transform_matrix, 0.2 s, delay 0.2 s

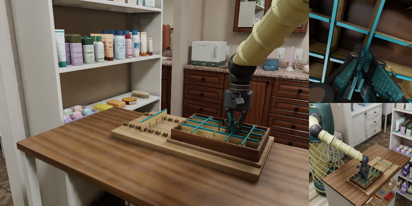R 794 -566 67, 0 0 -100, 42 91 0, 3. Base. Camera -4 -404 396, 95 14 -28, 15 -99 1
matrix: -0.909 0.417 -0.001 0.794 0.417 0.909 0.001 -0.566 0.001 0.001 -1.000 0.067; gripper: 0.003
base: 0.000 0.000 0.000

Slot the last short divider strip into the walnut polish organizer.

matrix: -0.909 0.416 0.000 0.794 0.416 0.909 0.002 -0.566 0.001 0.002 -1.000 0.071; gripper: 0.019
